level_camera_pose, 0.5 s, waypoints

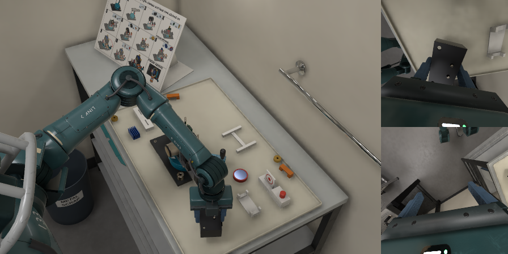R -24 767 189, 0 100 0, -6 0 100, 110. L 55 1020 626, 1 100 0, 100 -1 5, 58. Base. Camera 1935, 0 72 69, 100 0 0
R494692297500600500494500600110 L514755406501600500600499505058 B500500500

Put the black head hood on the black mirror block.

L497740422500600499583500445048
